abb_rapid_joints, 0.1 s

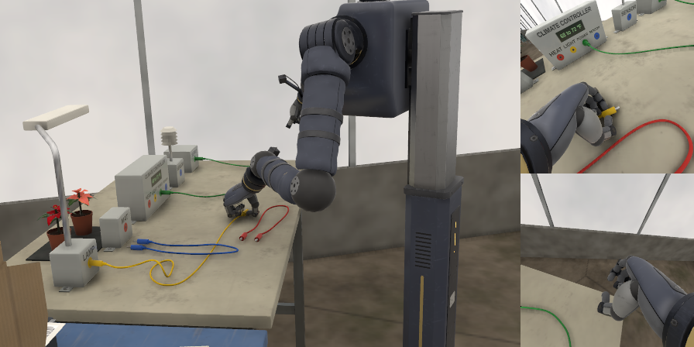R joints 63 71 -90 105 26 -64 135, 552 -440 132, 41 16 -90, 36 -93 0, 13, tips 17 27 106, 17 67 108, 6 43 74, -10 40 66, -21 39 59. L joints -12 32 -32 118 -1 -53 61, 381 129 -4, 4 -33 -94, -99 -13 0, 4, tips 18 -32 106, 18 -60 108, 7 -43 74, -10 -40 66, -22 -39 60. Torso joints 776. Base. Camera -533 1480 571, 52 -81 -27, -85 -52 -4
T_ROB_R: MoveAbsJ [63.4,71.5,-89.9,104.8,26.4,-64.1,134.5], vmax, fine, tool0;
T_ROB_R: g_MoveTo 12.7;
T_ROB_R: Set_thumb [16.8,27.3,106.1];
T_ROB_R: Set_index [17.5,66.9,107.7];
T_ROB_R: Set_middle [6.3,43.1,74.0];
T_ROB_R: Set_ring [-9.9,40.4,65.9];
T_ROB_R: Set_little [-21.5,39.1,59.4];
T_ROB_L: MoveAbsJ [-11.8,31.9,-32.3,118.4,-0.7,-53.3,61.1], vmax, fine, tool0;
T_ROB_L: g_MoveTo 4.0;
T_ROB_L: Set_thumb [17.7,-32.3,105.9];
T_ROB_L: Set_index [18.2,-59.5,107.6];
T_ROB_L: Set_middle [6.5,-43.1,74.1];
T_ROB_L: Set_ring [-10.1,-40.1,65.8];
T_ROB_L: Set_little [-21.6,-39.1,59.7];
Set_torso [776.4];
Set_base [0.0,0.0,0.0];

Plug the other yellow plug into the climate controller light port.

T_ROB_R: g_MoveTo 13.1;
T_ROB_R: Set_thumb [16.2,27.2,105.9];
T_ROB_R: Set_index [17.2,67.4,107.7];
T_ROB_R: Set_middle [6.3,43.2,74.2];
T_ROB_R: Set_little [-20.9,39.3,58.8];
T_ROB_L: MoveAbsJ [-11.7,32.0,-32.3,118.4,-0.5,-53.4,61.0], vmax, fine, tool0;
T_ROB_L: g_MoveTo 0.0;
T_ROB_L: Set_thumb [17.8,-35.3,105.9];
T_ROB_L: Set_index [19.2,-54.5,107.6];
T_ROB_L: Set_middle [6.5,-43.2,74.3];
T_ROB_L: Set_ring [-10.2,-40.1,65.6];
T_ROB_L: Set_little [-20.7,-39.1,59.2];
Set_base [0.2,0.0,0.0];
